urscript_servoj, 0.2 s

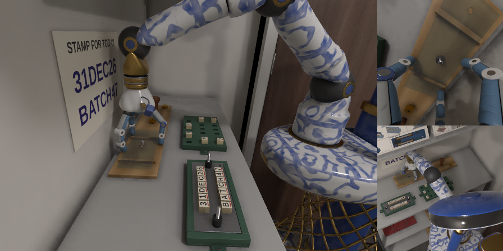R joints -22 46 -22 75 18 62 -2, 616 87 27, 1 0 -100, 100 0 1, 99, tips 0 -62 146, 47 28 147, -47 28 147. Torso joints 479. Base. Camera 492 611 307, -3 -91 -40, -100 0 5
servoj([-0.3825, 0.8034, -0.3810, 1.3101, 0.3066, 1.0796, -0.0377])
rq_move(78)
set_thumb([0.000, -0.062, 0.146])
set_index([0.047, 0.028, 0.147])
set_middle([-0.047, 0.028, 0.147])
set_torso([0.479])
set_base([0.000, 0.000, 0.0000])

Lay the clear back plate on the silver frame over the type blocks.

rq_move(92)
set_thumb([0.000, -0.056, 0.147])
set_index([0.039, 0.022, 0.146])
set_middle([-0.040, 0.024, 0.146])
set_base([0.000, 0.000, -0.0003])
